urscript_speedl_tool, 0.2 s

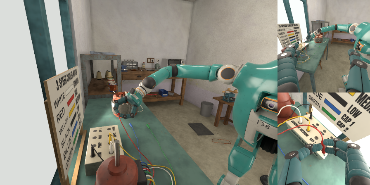R -91 275 530, -64 56 -52, -76 -41 50, 3, tips 0 -12 129, 12 7 131, -12 9 131. L 421 98 156, -50 7 86, 87 3 50, 126, tips 0 75 145, 12 -74 147, -12 -74 147. Camera 405, 1 29 96, 100 -3 0

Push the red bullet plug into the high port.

speedl(in_tool([0.075, 0.053, 0.116, -0.08, 0.75, 0.65]), a=5) # right
rq_move(255) # right
set_thumb([0.000, 0.000, 0.000]) # right
set_index([0.000, 0.000, 0.000]) # right
set_middle([0.000, 0.000, 0.000]) # right
speedl(in_tool([0.000, 0.000, 0.000, 0.00, 0.00, 0.00]), a=5) # left
rq_move(0) # left
set_thumb([0.000, 0.000, 0.000]) # left
set_index([0.000, 0.000, 0.000]) # left
set_middle([0.000, 0.000, 0.000]) # left
